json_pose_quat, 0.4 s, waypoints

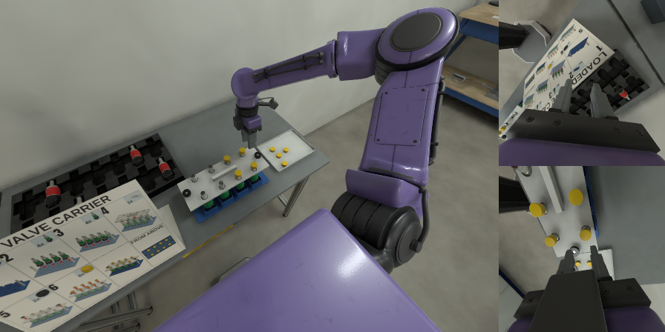R 476 -274 185, -10 3 -99, 99 -5 -10, 33. L 461 421 330, 0 0 -100, 83 56 0, 36. Base. Head -33 56. Camera 110 -39 668, 47 -30 -83, -54 -84 0
{"right": {"position": [0.476, -0.274, 0.185], "rotation": [0.045, -0.725, -0.686, 0.026], "gripper": 0.033}, "left": {"position": [0.461, 0.421, 0.330], "rotation": [0.001, -0.467, -0.884, 0.001], "gripper": 0.036}, "base": [0.000, 0.000, 0.000], "head": [-0.575, 0.977]}

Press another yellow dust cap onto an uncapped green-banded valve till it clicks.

{"right": {"position": [0.441, -0.371, 0.134], "rotation": [0.027, -0.943, -0.329, 0.039]}}
